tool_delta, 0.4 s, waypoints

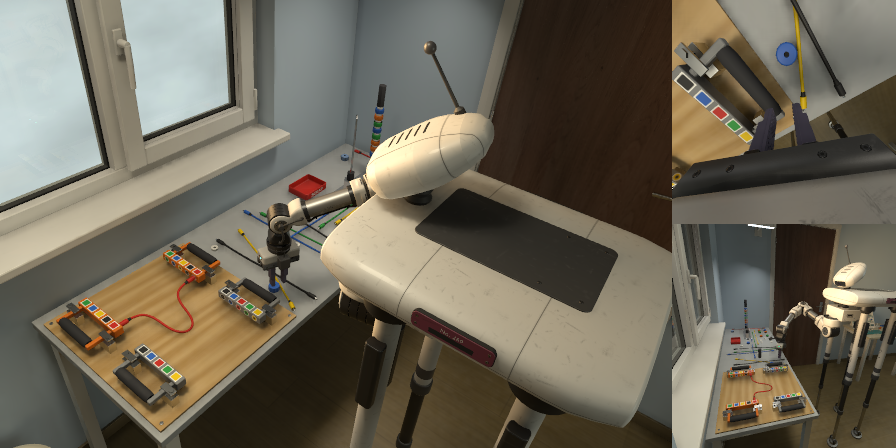R -93 1052 1126, -2 100 0, 86 1 50, 24. Base. Camera 1155, 4 60 80, 100 -7 0

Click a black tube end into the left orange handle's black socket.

R465547530498499456500 B500500500
